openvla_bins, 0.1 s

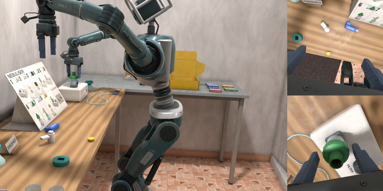R -443 -127 1834, -4 97 26, -93 -13 34, 65. L -391 -173 1184, -4 97 25, 4 -25 97, 110. Base. Camera 522, 4 -97 -25

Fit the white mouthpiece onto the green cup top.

127 116 119 129 116 125 151 128 128 128 128 128 128 255 128 128 128
